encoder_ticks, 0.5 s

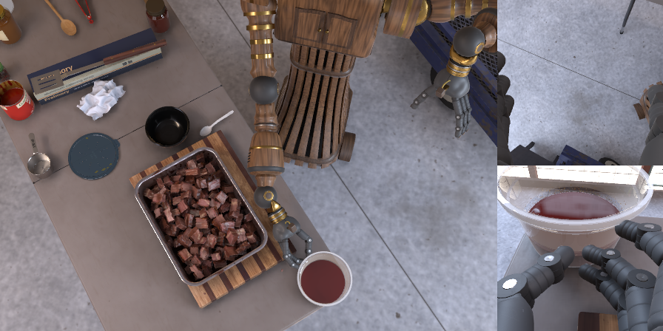R joints 46 -15 28 64 -34 -2, 798 107 917, 62 71 -34, 77 -63 10, 7, tips 0 -15 145, 23 40 147, 0 10 147, -23 4 147. L joints 33 105 134 -76 82 -76, 415 371 1319, 50 -2 -87, -43 -87 -23, 126, tips 0 76 145, 23 -74 147, 0 -74 147, -23 -74 147. Torso joints 815. Camera 1275 69 2868, -35 -10 -93, -25 97 -1
2572,1873,2372,2780,1664,2024,7,0,-15,145,23,40,147,0,10,147,-23,4,147,2428,3237,3575,1179,2980,1180,126,0,76,145,23,-74,147,0,-74,147,-23,-74,147,815

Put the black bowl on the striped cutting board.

2572,1873,2372,2780,1664,2025,0,0,2,140,23,32,146,0,-1,144,-23,-2,144,2428,3238,3575,1180,2979,1179,126,0,76,145,23,-74,147,0,-74,147,-23,-74,147,815
